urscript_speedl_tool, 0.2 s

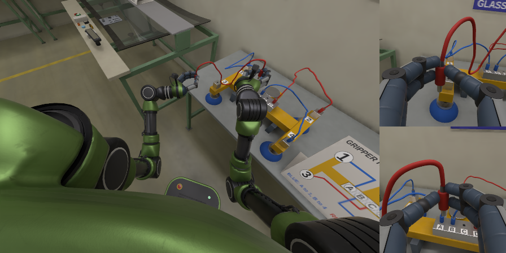R 298 351 461, 68 4 73, 73 -13 -67, 7, tips 0 -12 143, 12 11 146, -12 13 146. L 27 428 528, 73 -6 68, 68 -2 -73, 6, tips 0 10 144, 12 -12 146, -12 -15 147. Base. Camera 1485, 0 87 49, 100 0 0

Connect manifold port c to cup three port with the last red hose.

speedl(in_tool([-0.064, 0.136, 0.007, -0.36, 0.02, 0.14]), a=5) # right
rq_move(255) # right
set_thumb([0.000, 0.000, 0.000]) # right
set_index([0.000, 0.000, 0.000]) # right
set_middle([0.000, 0.000, 0.000]) # right
speedl(in_tool([0.105, 0.060, 0.108, -0.24, 0.04, 0.10]), a=5) # left
rq_move(255) # left
set_thumb([0.000, 0.000, 0.000]) # left
set_index([0.000, 0.000, 0.000]) # left
set_middle([0.000, 0.000, 0.000]) # left
set_base([0.000, 0.000, 0.00])
